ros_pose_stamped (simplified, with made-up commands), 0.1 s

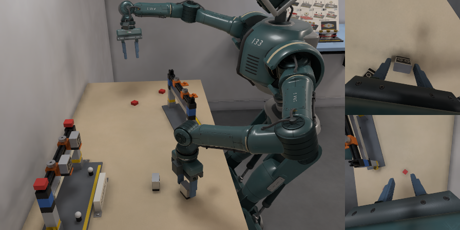R 586 -284 257, -5 26 -97, 98 21 0, 43. L 391 349 35, 0 0 -100, -45 89 0, 60. Base. Camera 473 1076 734, -5 -86 -51, -100 6 -1
right_pose: {position: {x: 0.5861, y: -0.2845, z: 0.2567}, orientation: {x: -0.624, y: -0.770, z: -0.084, w: 0.102}}
right_gripper: {position: 0.0431}
left_pose: {position: {x: 0.3910, y: 0.3489, z: 0.0348}, orientation: {x: 0.231, y: -0.973, z: 0.001, w: 0.002}}
left_gripper: {position: 0.0604}
base: {forward: 0.0000, left: 0.0000, turn_left: 0.000}

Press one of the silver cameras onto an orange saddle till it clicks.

right_pose: {position: {x: 0.5860, y: -0.2846, z: 0.2567}, orientation: {x: -0.624, y: -0.770, z: -0.084, w: 0.102}}
left_pose: {position: {x: 0.3909, y: 0.3490, z: 0.0350}, orientation: {x: 0.231, y: -0.973, z: 0.001, w: 0.002}}
left_gripper: {position: 0.0204}
base: {forward: 0.0000, left: -0.0003, turn_left: -0.001}
